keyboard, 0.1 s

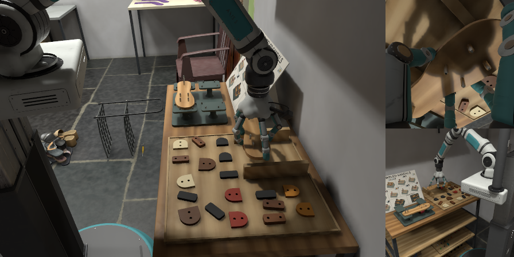R 167 534 729, 0 100 0, -99 0 16, 71, tips 0 -44 146, 99 -32 140, 25 37 146, -25 35 146, -89 -29 145. Base. Camera 1442, -2 56 83, 100 4 0

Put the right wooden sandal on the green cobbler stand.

> a7 r7 w14 x15
